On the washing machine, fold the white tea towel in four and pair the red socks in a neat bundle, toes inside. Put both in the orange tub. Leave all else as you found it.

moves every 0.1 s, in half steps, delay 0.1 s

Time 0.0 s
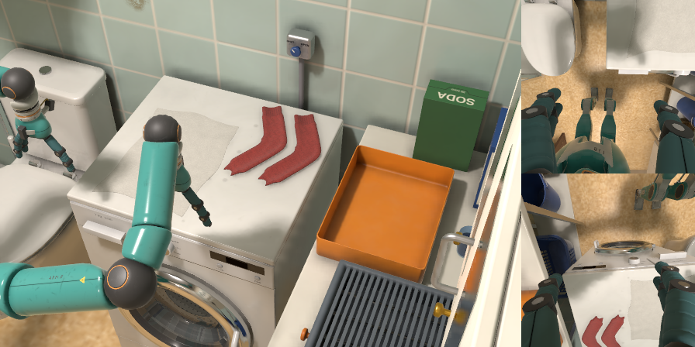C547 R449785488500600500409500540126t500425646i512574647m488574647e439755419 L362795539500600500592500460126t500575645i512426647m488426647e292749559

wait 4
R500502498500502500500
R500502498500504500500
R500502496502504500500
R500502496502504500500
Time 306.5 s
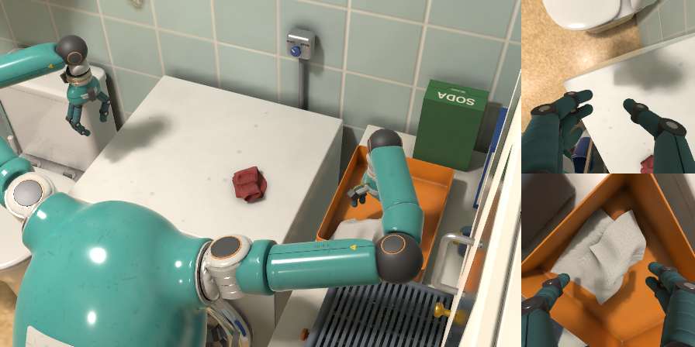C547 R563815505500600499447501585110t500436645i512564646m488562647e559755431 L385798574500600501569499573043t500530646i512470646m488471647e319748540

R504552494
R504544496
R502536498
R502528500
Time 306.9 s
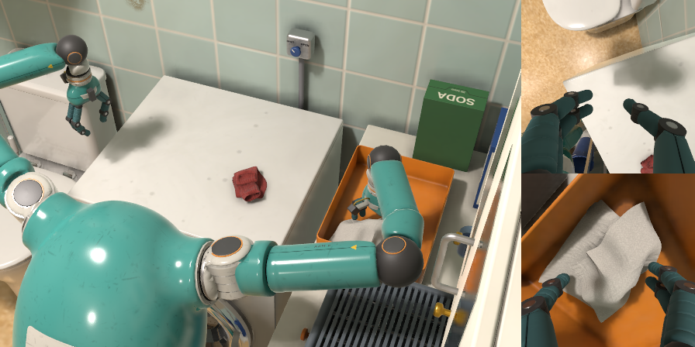C547 R564825504500600499447501585110t500436645i512564646m488562647e560756431 L385798574500600501569499573043t500530646i512470646m488471647e319748540

R504524502500502500500
R514516505500506500500
R525506508500510500500
R529504508500512500500i500498501
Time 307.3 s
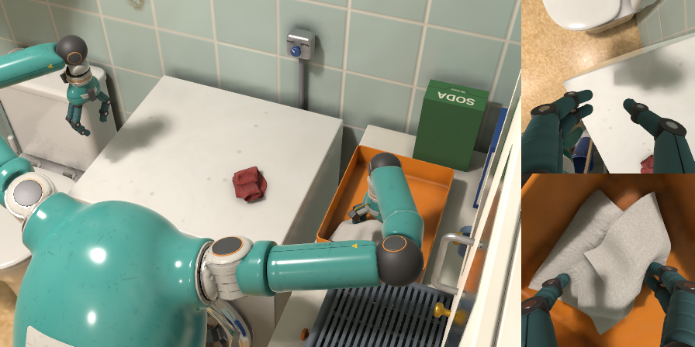C547 R566830505500600500450500586110t500436645i512565646m488562647e560757432 L385798574500600501569499573043t500530646i512470646m488471647e319748540

R531502508500514500500
R531502508500514500500i500497501
R527498508498512498500i500496501
R516480505
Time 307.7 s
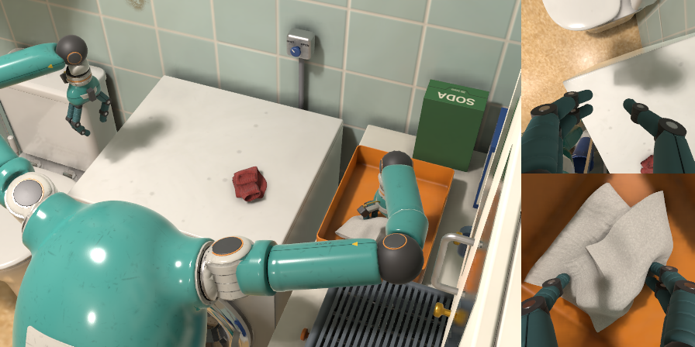C547 R571830506499600501457499590110t500436645i512565646m488562647e560758434 L385798574500600501569499573043t500530646i512470646m488471647e319748540

R506458504i500496501
R500440502i500499500
R498436500i500501500
R498444500
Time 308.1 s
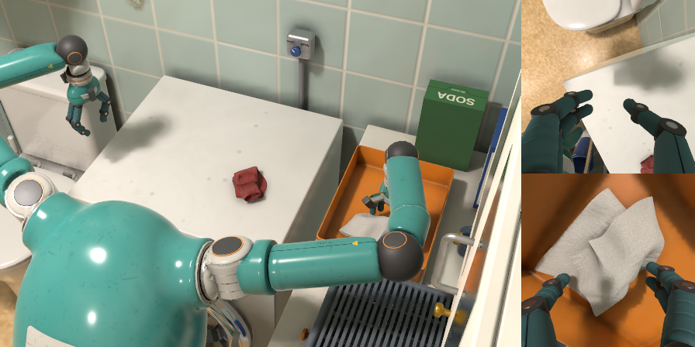C547 R573822507500600500460500591109t500436645i512561647m488562647e560757434 L385798574500600501569500573043t500530646i512470646m488471647e319748540

R498458502
R498478502
hold
R500500500
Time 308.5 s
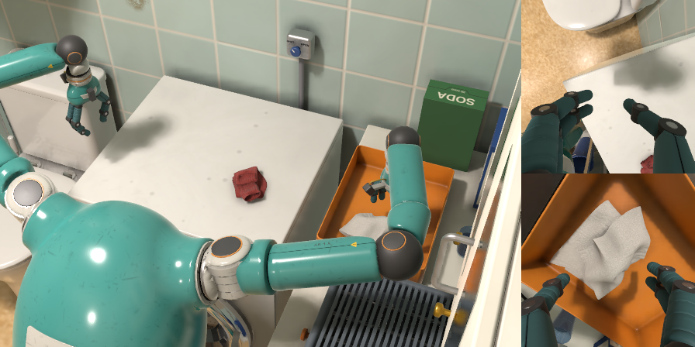C547 R573813507500600500460500591109t500436645i512562647m488562647e560756434 L385798574500600501569499573043t500530646i512470646m488471647e319748540

hold
R498498502t500505501i500497500m500497500
R481488509i500496500m500496500
R459478521t500505500i500496500
R436470533i500496500m500496500e500490526
